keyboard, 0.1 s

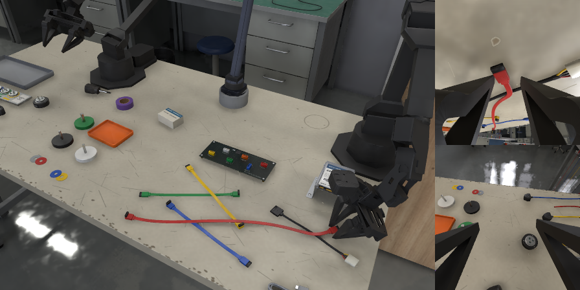R -495 457 1041, -35 61 -71, -92 -11 36, 66. L 264 641 498, -51 86 1, 1 2 -100, 30. Camera 659, 0 63 78, 100 -1 0

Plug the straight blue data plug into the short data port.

L> r3 s1 x5
